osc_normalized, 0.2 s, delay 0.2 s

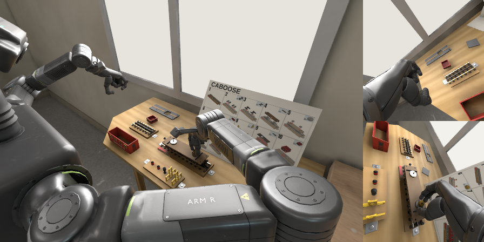R 461 -132 77, 0 -1 -100, 61 79 0, 21, tips 15 28 125, 23 65 125, 6 64 125, -10 40 66, -21 39 59. L 449 326 198, 0 0 -100, -100 0 0, 23, tips 17 -20 106, 17 -74 107, 6 -44 74, -10 -40 66, -21 -39 59. Base. Camera 26 -451 586, 62 55 -56, 65 -76 -3

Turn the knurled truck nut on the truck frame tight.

[0.000, -0.002, -0.002, -0.003, 0.001, 0.550, 0.56, 0.000, 0.000, 0.000, 0.000, 0.000, 0.000, 0.000, 0.000, 0.000, 0.000, 0.000, 0.000, 0.000, 0.000, 0.000, 0.000, 0.000, 0.000, 0.000, 0.000, 0.000, 0.51, 0.000, 0.000, 0.000, 0.000, 0.000, 0.000, 0.000, 0.000, 0.000, 0.000, 0.000, 0.000, 0.000, 0.000, 0.000, 0.000, 0.000, 0.000]
